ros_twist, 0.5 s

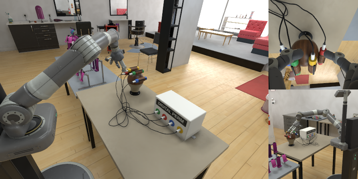R 644 418 257, 27 14 -95, -22 97 8, 49, tips 0 -36 162, 30 125 157, 0 37 166, -30 125 157. Camera 346 -621 724, 32 79 -52, 93 -36 3

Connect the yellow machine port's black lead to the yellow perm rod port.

twist: {linear: {x: -0.140, y: -0.105, z: 0.106}, angular: {x: -0.07, y: -0.24, z: -0.01}}
gripper: {position: 0.059}
thumb: {thumb_x: 0.000, thumb_y: 0.000, thumb_z: 0.000}
index: {index_x: 0.000, index_y: 0.000, index_z: 0.000}
middle: {middle_x: 0.000, middle_y: 0.000, middle_z: 0.000}
ring: {ring_x: 0.000, ring_y: 0.000, ring_z: 0.000}
